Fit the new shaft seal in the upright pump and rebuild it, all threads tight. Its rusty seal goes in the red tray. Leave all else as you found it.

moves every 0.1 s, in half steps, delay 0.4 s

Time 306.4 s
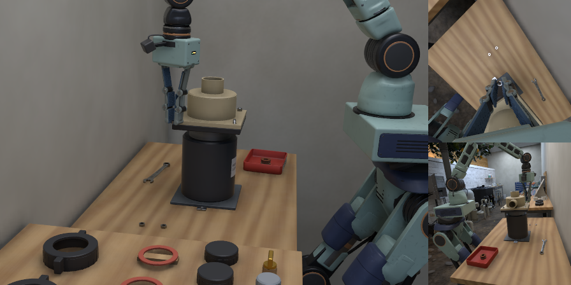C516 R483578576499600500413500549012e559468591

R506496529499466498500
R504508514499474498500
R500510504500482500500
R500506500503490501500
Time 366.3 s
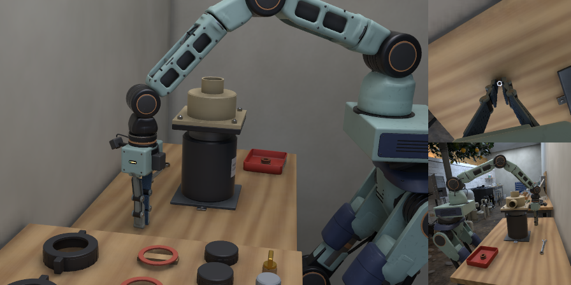C516 R466637554499600500533501594013e530510575

R501490502500498500500
R501478502500492500500
R499460503500484500500
R500448504500474500500
R498436513500468500500
R499432522502464499500
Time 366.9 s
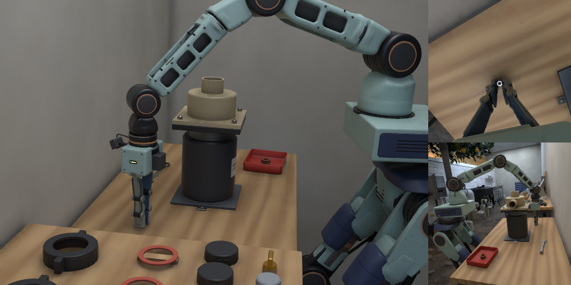C516 R467637554500600500533500595012e530509575

R498430527502462499500e515460540
R499432533501462497500e514464543
R496436540499462498500
R495442543500462500500
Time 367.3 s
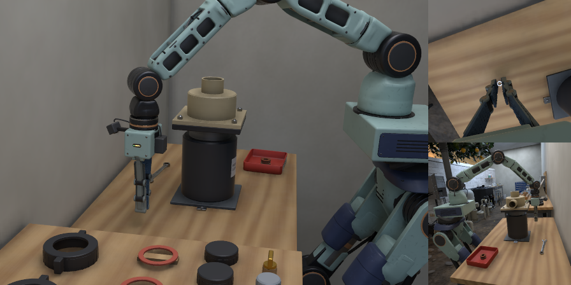C516 R467626555499600500516501599012e533502579

R497444546500462500500
R498446550501462497500
R496448556501462497500
R496452556500462500500
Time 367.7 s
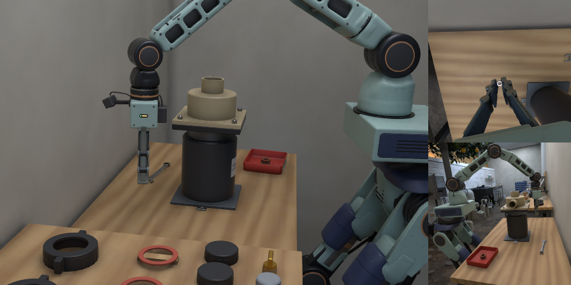C516 R466611563499600500486500599012e536493587

R499452557500462500500
R502452555500462500500
R505450555500462500500
R510450555502462499500
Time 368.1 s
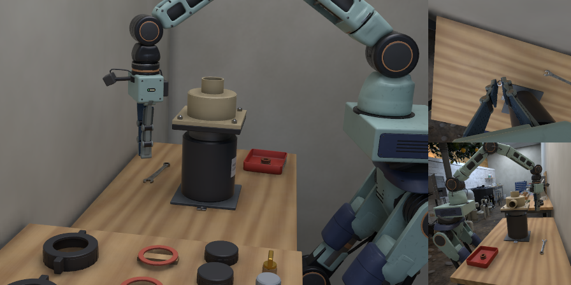C516 R466599573500600500459500591012e540487596

R514450555502462499500
R515452552500462500500
R520450553500462500500
R524450551501462497500
